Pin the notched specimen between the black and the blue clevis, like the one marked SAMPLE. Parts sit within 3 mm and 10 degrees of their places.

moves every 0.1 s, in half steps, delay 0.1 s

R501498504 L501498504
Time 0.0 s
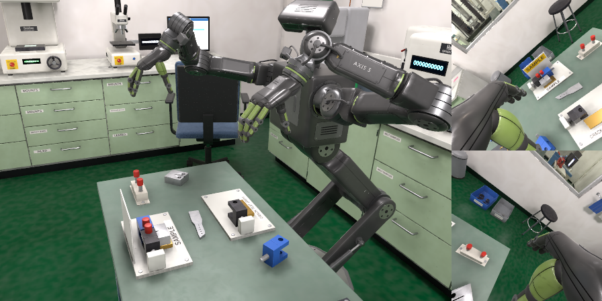C524 R440577541501600501406501467096t515488623i521606624m504606625r487607622l472604602e472566615 L522578458500600499595500532096t515512623i521394624m504394625r487393622l472396602e613559447

B500505500
B500516500
R503498497 L503498497 B500529500
B500536500
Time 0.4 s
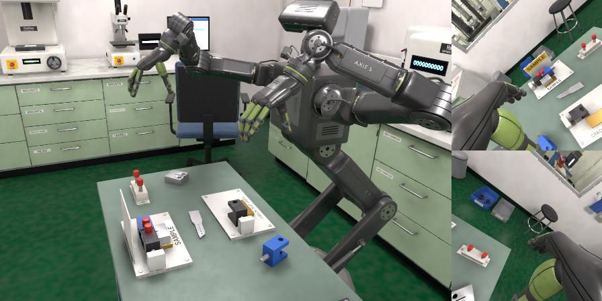C524 R442577537501600500406501467096t515488623i521606624m504606625r487607622l472604602e474566609 L523578454500600499595500532096t515512623i521394624m504394625r487393622l472396602e615559441

B500535500
B500525500
B500511499
hold
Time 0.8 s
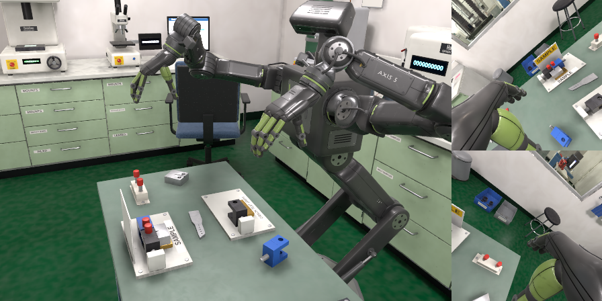C524 R447577522500600502406501467096t515488623i521606624m504606625r487607622l472604602e478566598 L528579440500600501595500532096t515512623i521394624m504394625r487393622l472396602e619558430

hold
hold
hold
hold
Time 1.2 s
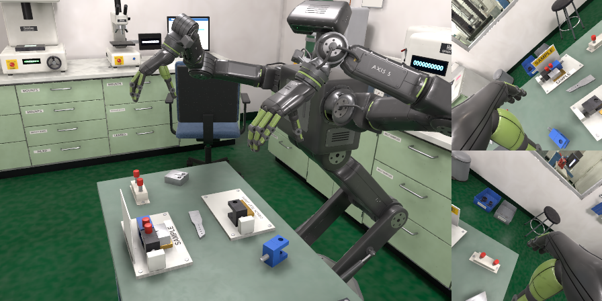C524 R445577526501600501405501467096t515488623i521606624m504606625r487607622l472604602e478566599 L527578443500600499595500532096t515512623i521394624m504394625r487393622l472396602e618559431

hold
hold
hold
hold
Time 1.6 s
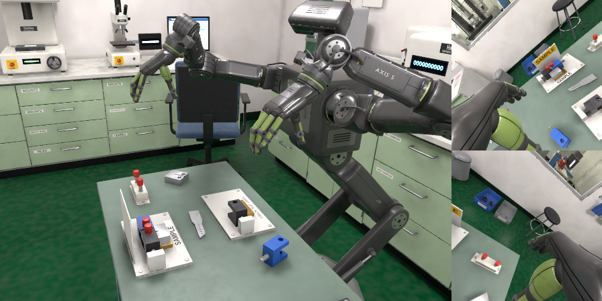C524 R446577525501600501405501467096t515488623i521606624m504606625r487607622l472604602e478566599 L527578442500600500595500532096t515512623i521394624m504394625r487393622l472396602e619558431

hold
Lr500503501
Li501500500m501500500r500525500l501510505
Li502500500m502500500r501555484l504540505
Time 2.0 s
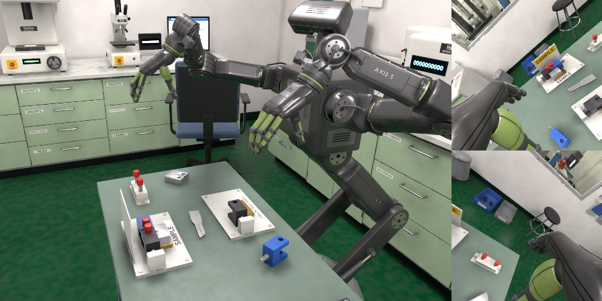C524 R446577525501600501406501467096t515488623i521606624m504606625r487607622l472604602e478566599 L527579442500600500595500532096t515512623i521394624m504394625r487400623l472397603e619559431

Li502500500r502559458l507562484
Lr502538446l506552457
Lr502513462l503525456
Ll500503472
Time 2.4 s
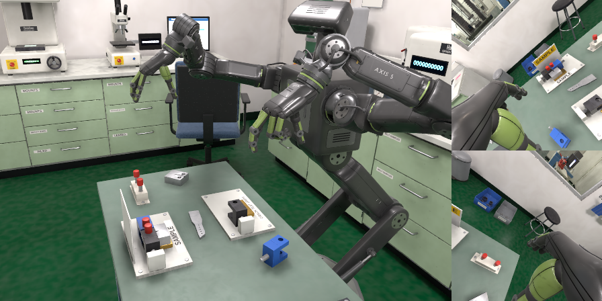C524 R446577525501600501406501467096t515488623i521606624m504606625r487607622l472604602e478566599 L527578442500600500595500532096t515512623i523394624m506394625r490460571l479462570e619559431

Lr500500496l500500493
Lr500500498l501500498
Ri499500500m500491500r500498500 Ll501500498
Ri497500500m500470494r500475500l501490505
Ri495500500m501447474r501445484l504460505
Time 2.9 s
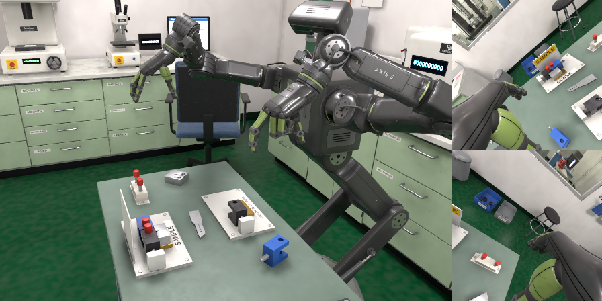C524 R446577525501600501406501467096t515488623i521606624m504601625r487605622l472604602e478566599 L527578442500600500595500532096t515512623i523394624m506394625r490460566l479462561e619559431

Ri495500500m502449453r502441459l507438484
Rm502470457r502461446l506448457
Rr502487462l503475456
Rl500497475
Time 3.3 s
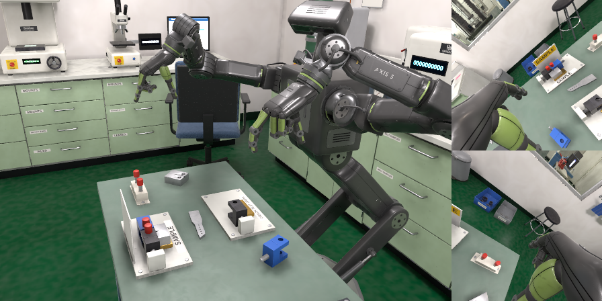C524 R446577525501600501406501467072t515488623i515605624m506544579r489540575l479538577e478566599 L527578442500600500595500532096t515512623i523394624m506394625r490460566l479461560e619559431

Rm500499498r500500495l500500493
Rr500500498l501500498
Rl501500498
Rl501500498
Rl500500498
hold
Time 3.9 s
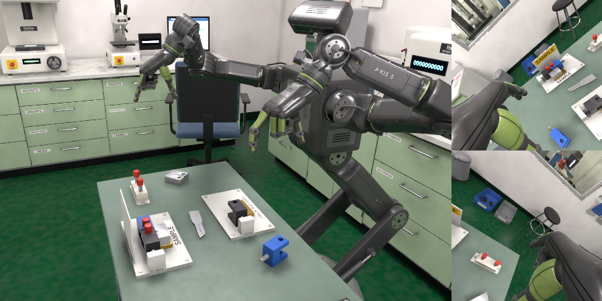C524 R446577525501600501406501467071t515488623i515605624m506543575r490540566l479538561e478566599 L527578442500600500595500532096t515512623i523394624m506394625r490460566l479461560e619559431

hold
Rl500501499 L502518500t500492501i501511501m500508500
L501540496t500488501i501515501m500512500
L501546496t500487501i500513500m500512500
L502540498t500488500i500511500m500512500
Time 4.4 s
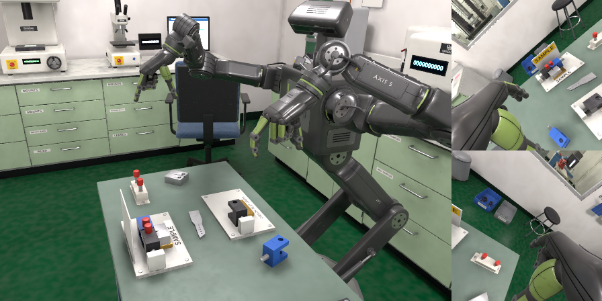C524 R446577525501600501406501467071t515488623i515605624m506543575r490540566l479539560e478566599 L527584441500600500595500532083t515503624i524407625m506403625r490460566l479461560e616570427

L500538500t500489500i500505500m500512500
L500540500t500494500i500506500m500505500
L501548496500500498500t500495500m500505500
L503570493t500494500i500504500r500500499l500499499e491588516
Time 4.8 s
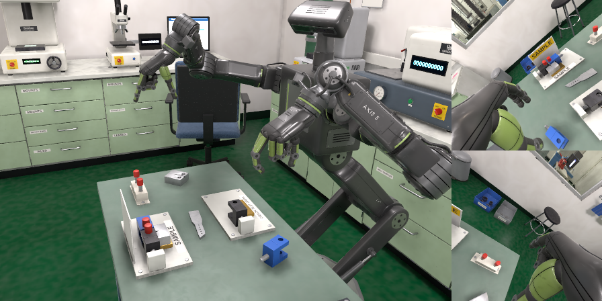C524 R446577525501600501406501467071t515488623i515605624m506543575r490540566l479539560e478566599 L527593440499600500595501532062t515492624i524415625m506414625r490460566l479461560e605594425

L504592489500498498500t500499500i500501500m500501500r499500500l500499500e508600529
L503604487500492500500t499500500m501501500r500500501e517600539
L501598487500484500500t500502500i500499500r500500501e521584541
L502586489500466498500e517558533
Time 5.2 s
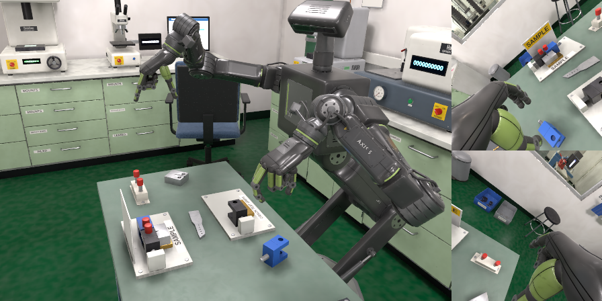C524 R446577525501600501405501467071t515488623i515605624m506543575r490540566l479539560e478566599 L527614437500600500593500535058t515489624i524417625m506416625r490460566l479461560e608616433

L502564491498450498500e515520515
L501538494498440500500e510478492
L499516496498438500500e502436469
L500506498498438498500e490402455
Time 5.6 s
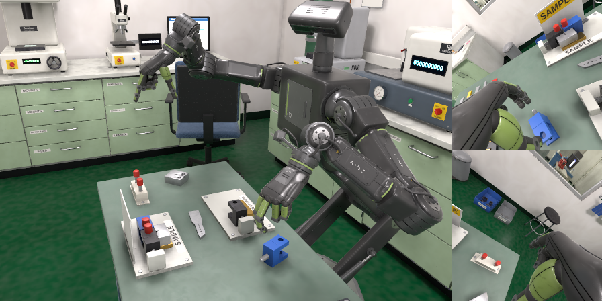C524 R446577525501600501406501467071t515488623i515605624m506543575r490540566l479539560e478566599 L527626435500600500573500568058t515490624i524417625m507417625r490460566l479460560e610612432

L502504498500438500500e470426465
L501504496500438500500e451476482
L500506498500442500500e443496490
L498504500498456500500e457480489
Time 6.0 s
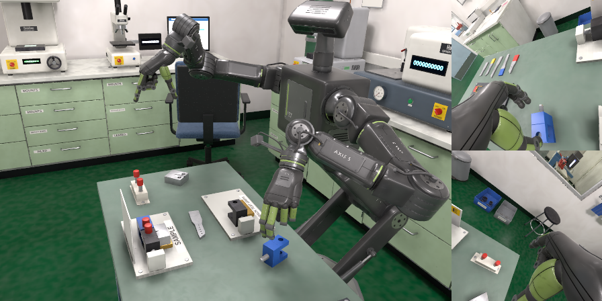C524 R446577525501600501406501467071t515488623i515605624m506543575r490540566l479539560e478566599 L527628434500600500535500594058t515490624i524417625m507417625r490460566l479460560e601603426

L500502502500468500500e473458487
L502500502500472500500e481446486
L502502502500472500500e479444488
L502502500500472500500e479446490
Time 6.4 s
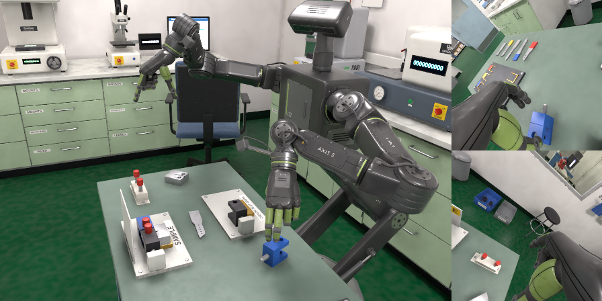C524 R446577525501600501406501467071t515488623i515605624m506543575r490540566l479539560e478566599 L527629433500600500510500600058t515490624i524417625m507417625r490460566l479460560e595593424

L502500500500472500500e474452495
L502500500500472500500e476456495
L500502500500472500500e473460498
Re500500502 L502502500500464498500e467460499
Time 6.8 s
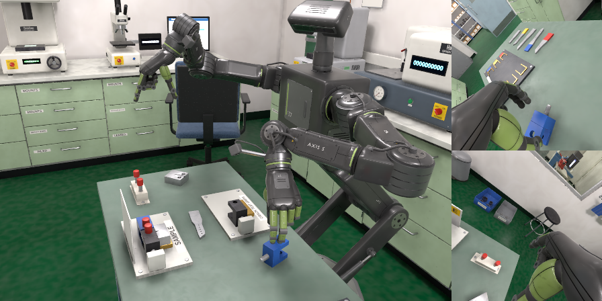C524 R446577525501600501405501467071t515488623i515605624m506543575r490540566l479539560e478566599 L527630433499600500488500599059t515490624i524417625m507417625r490460566l479460560e590583423

Re500500500 L502504498500452498500e458452503
L502504498498444500500e454454506
L502504498498444500500e457464507
L502504498500450500500e465474507
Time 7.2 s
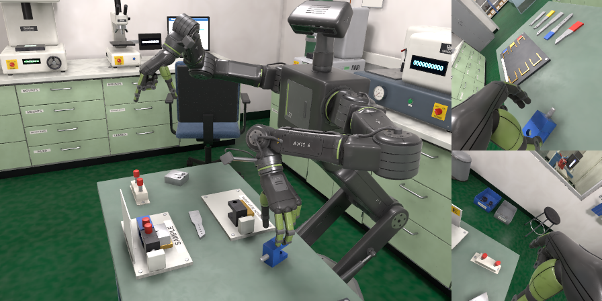C524 R446577525501600501406501467071t515488623i515605624m506543575r490540566l479539560e478566599 L527632432500600500453500588059t515490624i524417625m507417625r490460566l479460560e582574423

L502502500500464500500
L502500500500478500500e486486503
L500498502500490500500
hold
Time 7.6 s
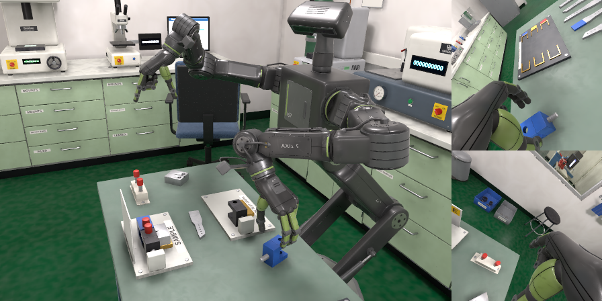C524 R446577525501600501406501467071t515488623i515605624m506543575r490540566l479539560e478566599 L527633431500600500433500574059t515490624i524417625m507417625r490460566l479460560e578570424

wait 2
L502498502
hold
L505496503
hold
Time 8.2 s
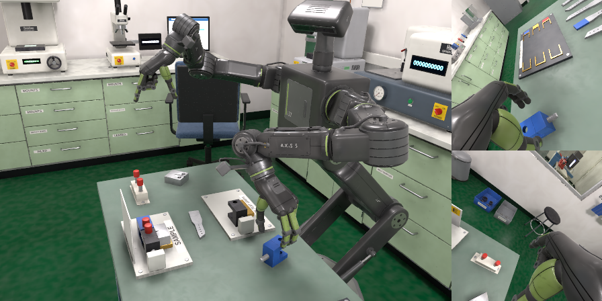C524 R446577525501600501406501467071t515488623i515605624m506543575r490540566l479539560e478566599 L527633432500600500433500574059t515490624i524417625m507417625r490460566l479460560e578571424

hold
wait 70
L500498502t500499500i500501500m500501500
L498508502t500495500i500505500m500505500
L498520502498498500500
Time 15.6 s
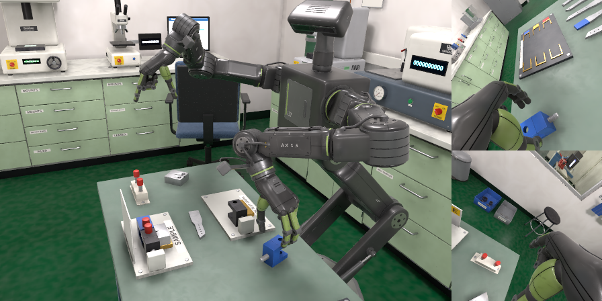C524 R446577525501600501406501467071t515488623i515605624m506543575r490540566l479539560e478566599 L527633432500600500433500574056t515489624i524418625m507418625r490460566l479460560e578571424

L500526502t500495500i500505500m500505500
L501524504t500496500i500505500m500505500
L503522503t500496500i500505500m500505500
L502518502t500496500i500505500m500505500
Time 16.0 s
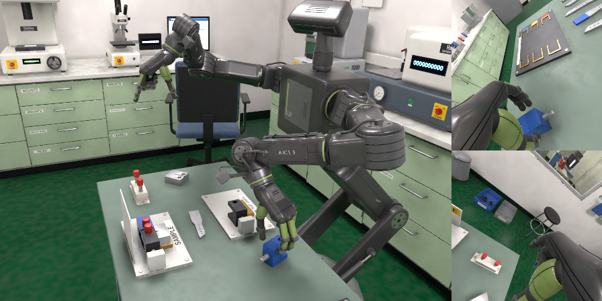C524 R446577525501600501406501467071t515488623i515605624m506543575r490540566l479539560e478566599 L527639432500600499433500574044t515483624i524425625m507425625r490460566l479460560e577573424

L500510502t500496500i500505500m500505500
Lt500496500i500505500m500505500
Lt500496500i500505500m500505500
Lt500496500i500505500m500501500
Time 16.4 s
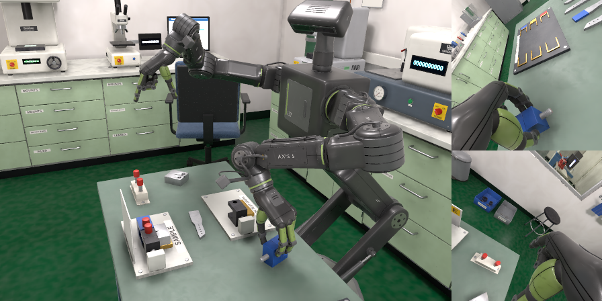C524 R446577525501600501406501467071t515488623i515605624m506543575r490540566l479539560e478566599 L527641432500600499432500574034t515479624i524430626m507430626r490460566l479460560e576573424

Lt500496500i500499500
Lt500495499i500503499m499504499r500500499
Lt501482495i499510497m499511496r500500497l500500498
Lt503470490i498517495m499517494
Lt504466487i498518494m499518492r500500497l501500497
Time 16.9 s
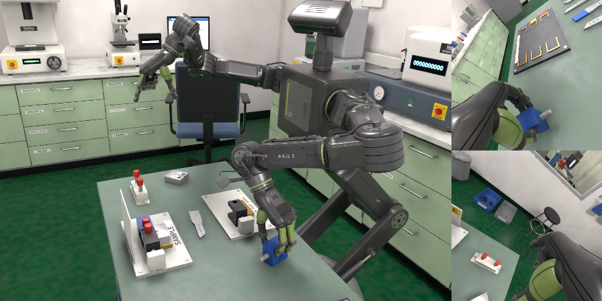C524 R446577525501600501406501467071t515488623i515605624m506543575r490540566l479539560e478566599 L527641432500600500433500574028t515476624i524433625m506432625r490460564l479460558e576573424

Li498518495m499518493r500500497
L500494502t504466487r500500497l501499498
Lr500500497l500500498
Li497518494r500500497l500500498
hold
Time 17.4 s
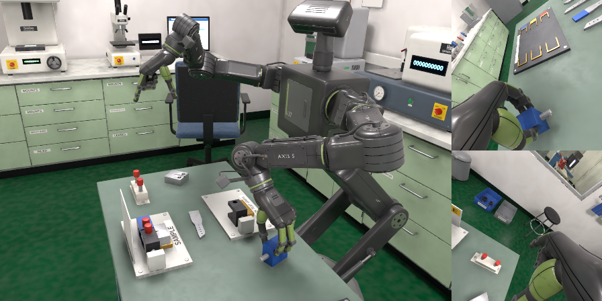C524 R446577525501600501406501467071t515488623i515605624m506543575r490540566l479539560e478566599 L527641432500600500433500574028t515476624i524433625m506432625r490460561l479460555e576573424

Lr500499497l500499498
hold
hold
Lr500499499l500499498
hold
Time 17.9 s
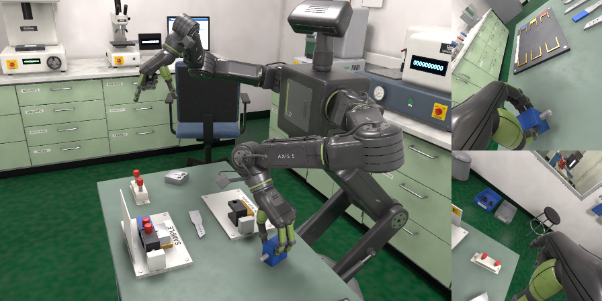C524 R446577525501600501406501467071t515488623i515605624m506543575r490540566l479539560e478566599 L527641432500600499433500574028t515476624i523433625m505433625r490459557l478459552e576573424

L499486504500502500500
L493470508500506500500m500517493r499499499
L479458519500518500500
L464448532500534500500
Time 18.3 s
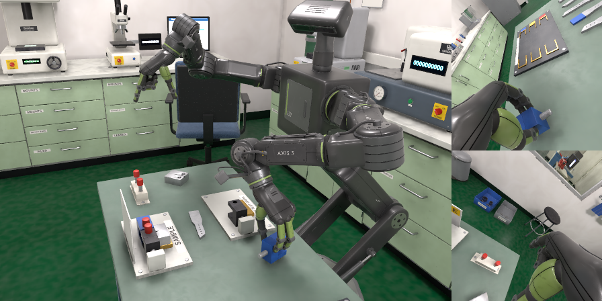C524 R446577525501600501406501467071t515488623i515605624m506543575r490540566l479539560e478566599 L525637433500600500437500578028t515475624i523433625m506432625r490458556l478458551e575572424

L450444545500548500500e463458516
L442442553500556500500e459444521
L439444560500562500500e461454520
L442452565500562500500e463468520
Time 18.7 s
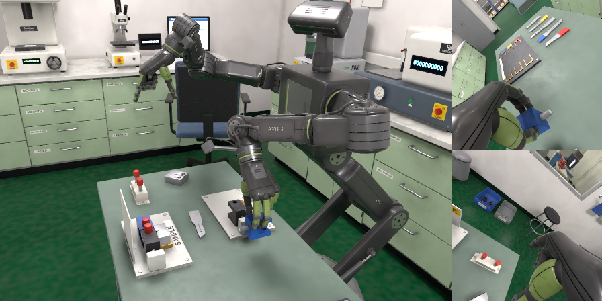C524 R446577525501600501405501467071t515488623i515605624m506543575r490540566l479539560e478566599 L512625444500600499474501597028t515475624i524433625m506432626r490458556l478458551e567562428

L446464573500562500500e461476520
L449472578500562500500e461480520
L451480586502562500500e460482523
L454488590502560500500e458486525
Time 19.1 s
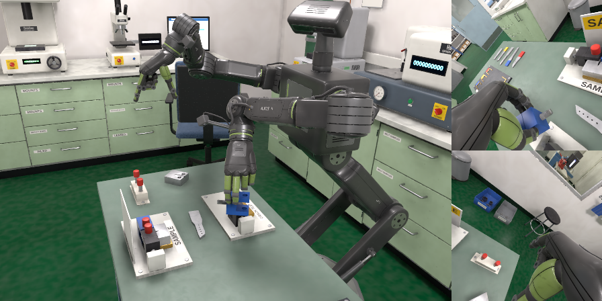C524 R446577525501600501406501467071t515488623i515605624m506543575r490540566l479539560e478566599 L501620461501600500521500598028t515475624i524433625m506432626r490458556l478458551e558558433

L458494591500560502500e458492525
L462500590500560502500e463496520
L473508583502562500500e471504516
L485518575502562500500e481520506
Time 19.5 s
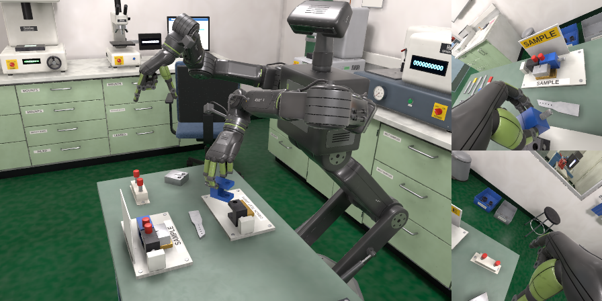C524 R446577525501600501406501467071t515488623i515605624m506543575r490540566l479539560e478566599 L492621480501600499563500578028t515475624i524433625m506432626r490458556l478458551e550557438

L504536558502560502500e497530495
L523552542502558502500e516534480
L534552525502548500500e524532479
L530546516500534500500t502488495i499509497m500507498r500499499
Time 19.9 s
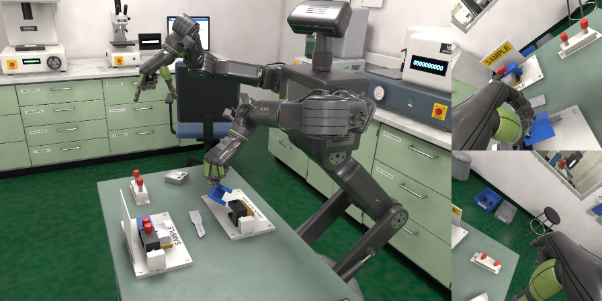C524 R446577526501600501406501467071t515488623i515605624m506543575r490540566l479539560e478566599 L496631490500600500589500545000t517452617i522444622m505447619r490458556l478458551e552563435

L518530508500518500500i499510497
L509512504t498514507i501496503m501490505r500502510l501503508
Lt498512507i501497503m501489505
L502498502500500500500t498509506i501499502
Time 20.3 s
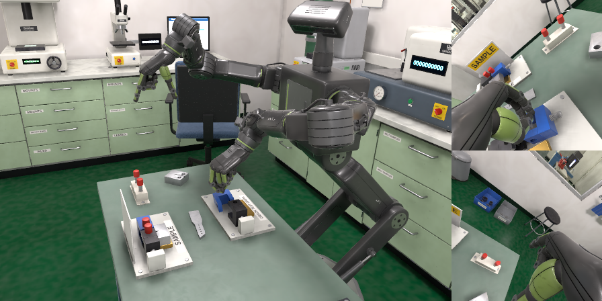C524 R446577525501600501406501467071t515488623i515605624m506543575r490540566l479539560e478566599 L498635491500600500593500538003t516460622i523442625m506441624r490460563l479461557e553566434

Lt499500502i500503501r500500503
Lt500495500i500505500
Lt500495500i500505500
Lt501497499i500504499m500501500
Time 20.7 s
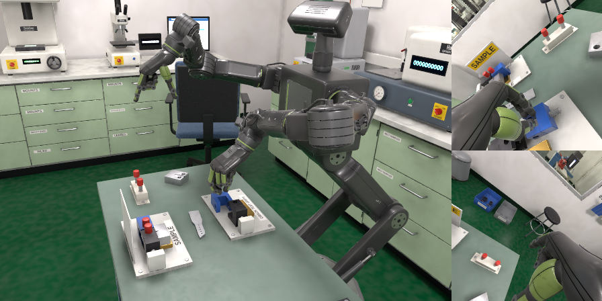C524 R446577525501600501406501467071t515488623i515605624m506543575r490540566l479539560e478566599 L498635491500600500593500538002t515459624i524446626m507438625r490460566l479461559e553566434

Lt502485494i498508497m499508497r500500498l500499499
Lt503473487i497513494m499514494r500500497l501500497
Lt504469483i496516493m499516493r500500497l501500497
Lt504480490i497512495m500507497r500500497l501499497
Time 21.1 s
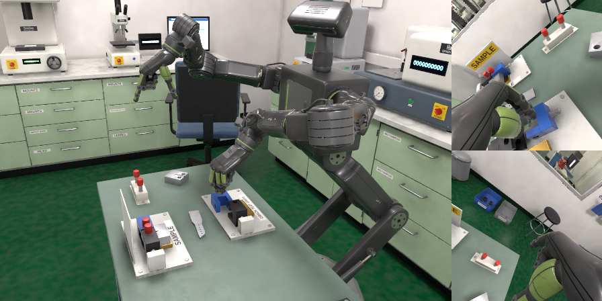C524 R446577525501600501406501467071t515488623i515605624m506543575r490540566l479539560e478566599 L498635491500600500593500538000t514450621i524449625m506444623r490460563l479461557e553566434

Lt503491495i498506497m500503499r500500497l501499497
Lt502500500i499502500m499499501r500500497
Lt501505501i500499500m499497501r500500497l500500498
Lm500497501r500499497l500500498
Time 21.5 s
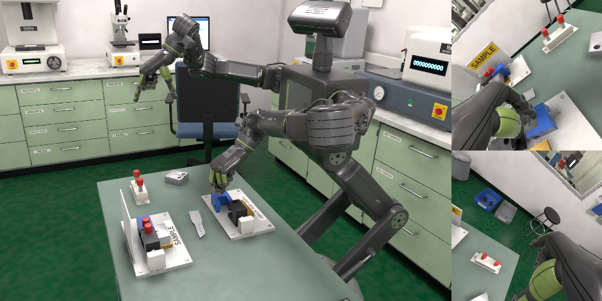C524 R446577525501600501406501467071t515488623i515605624m506543575r490540566l479539560e478566599 L498635491500600500593500538000t514453622i524448625m505443624r490460560l479460554e553566434

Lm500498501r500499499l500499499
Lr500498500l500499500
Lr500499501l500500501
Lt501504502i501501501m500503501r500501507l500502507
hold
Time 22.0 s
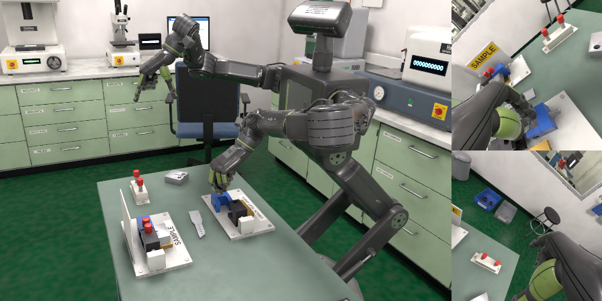C524 R446577525501600501406501467071t515488623i515605624m506543575r490540566l479539560e478566599 L498635491500600500593500538000t514455622i524448625m506441625r490459561l479460555e553566434

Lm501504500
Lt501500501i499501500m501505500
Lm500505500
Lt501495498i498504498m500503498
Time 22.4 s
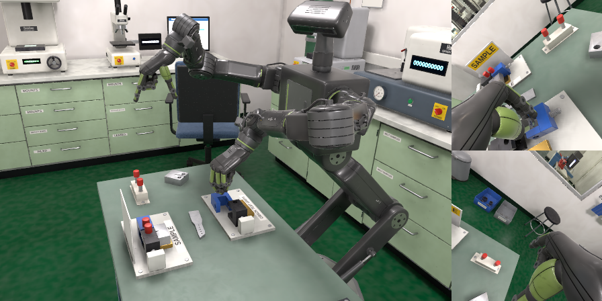C524 R446577525501600501406501467071t515488623i515605624m506543575r490540566l479539560e478566599 L498635491500600500593500538000t515458624i525448626m506447626r490460566l479461560e553566434

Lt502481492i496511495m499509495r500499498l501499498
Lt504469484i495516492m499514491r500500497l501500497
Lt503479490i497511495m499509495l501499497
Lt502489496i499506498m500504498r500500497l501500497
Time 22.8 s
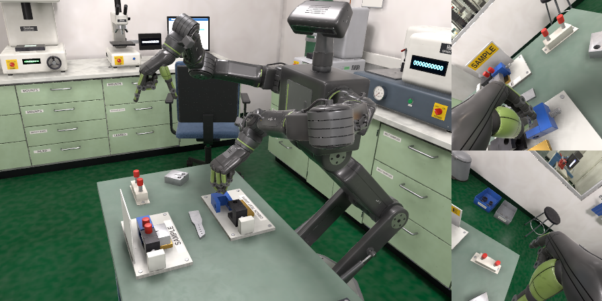C524 R446577525501600501406501467071t515488623i515605624m506543575r490540566l479539560e478566599 L498635491500600500593500538000t514453622i524451625m504449624r490460563l479461557e553566434

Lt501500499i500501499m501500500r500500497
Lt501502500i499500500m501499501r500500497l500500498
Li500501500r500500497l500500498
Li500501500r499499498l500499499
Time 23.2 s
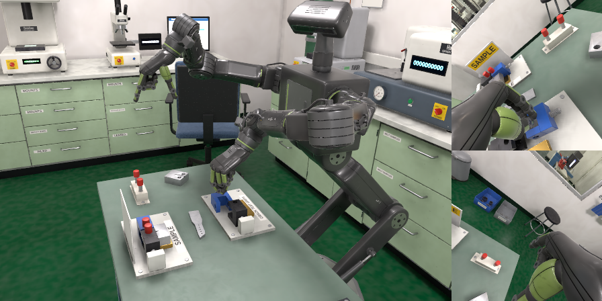C524 R446577525501600501406501467071t515488623i515605624m506543575r490540566l479539560e478566599 L498635491500600500593500538000t515456623i524449626m506447625r491460560l479461554e553566434

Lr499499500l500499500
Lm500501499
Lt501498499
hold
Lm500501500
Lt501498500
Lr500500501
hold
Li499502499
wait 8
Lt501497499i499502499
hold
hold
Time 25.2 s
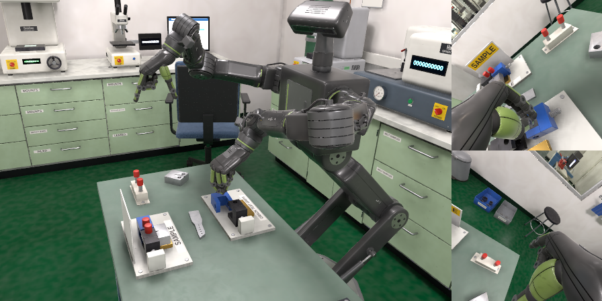C524 R446577525501600501406501467071t515488623i515605624m506543575r490540566l479539560e478566599 L498635491500600500593500538000t515456623i524449625m506447625r490459561l479460554e553566434

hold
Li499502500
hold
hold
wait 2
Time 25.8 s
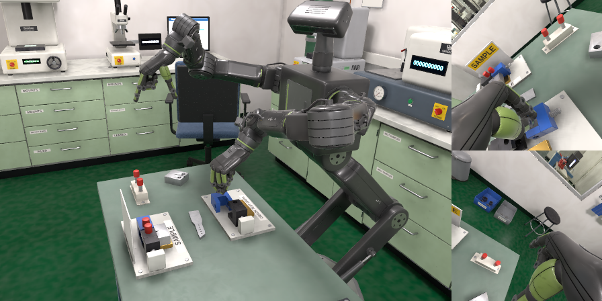C524 R446577525501600501406501467071t515488623i515605624m506543575r490540566l479539560e478566599 L498635491500600500593500538000t515457623i524449626m506448625r490459561l479460554e553566434

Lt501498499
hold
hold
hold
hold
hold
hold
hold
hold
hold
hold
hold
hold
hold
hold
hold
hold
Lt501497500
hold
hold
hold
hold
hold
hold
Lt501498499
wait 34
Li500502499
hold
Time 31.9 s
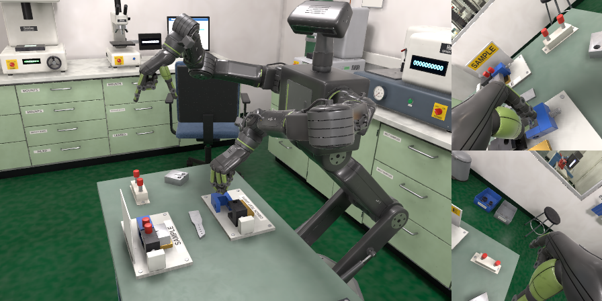C524 R446577525501600501406501467071t515488623i515605624m506543575r490540566l479539560e478566599 L498635491500600500593500538000t515457624i524449626m506447625r490459561l479460554e553566434

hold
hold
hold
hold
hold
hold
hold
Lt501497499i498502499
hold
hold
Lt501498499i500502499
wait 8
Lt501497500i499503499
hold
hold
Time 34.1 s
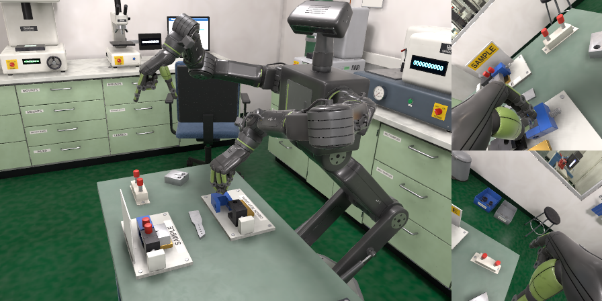C524 R446577525501600501406501467071t515488623i515605624m506543575r490540566l479539560e478566599 L498635491500600500593500538000t515456624i524449625m506447625r490459561l479460554e553566434

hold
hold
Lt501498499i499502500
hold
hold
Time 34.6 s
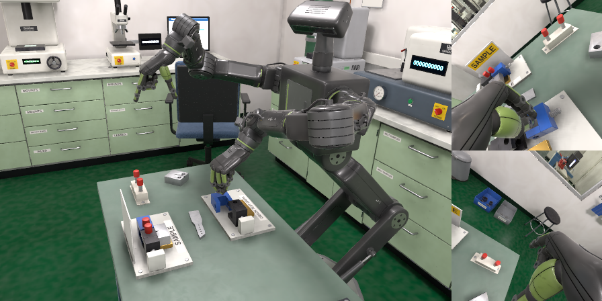C524 R446577525501600501406501467071t515488623i515605624m506543575r490540566l479539560e478566599 L498635491500600500593500538000t515456624i524449626m506447625r490459561l479460554e553566434

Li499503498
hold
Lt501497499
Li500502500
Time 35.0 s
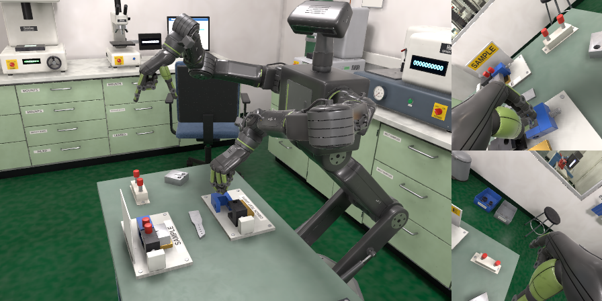C524 R446577525501600501406501467071t515488623i515605624m506543575r490540566l479539560e478566599 L498635491500600500593500538000t515456624i524449625m506447625r490459561l479460554e553566434

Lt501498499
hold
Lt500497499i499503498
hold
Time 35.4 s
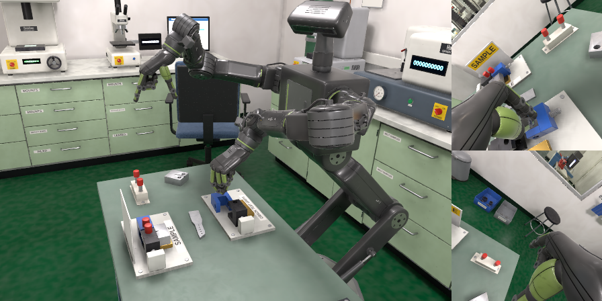C524 R446577525501600501406501467071t515488623i515605624m506543575r490540566l479539560e478566599 L498635491500600500593500538000t515457623i524450626m506447625r490459561l479460554e553566434

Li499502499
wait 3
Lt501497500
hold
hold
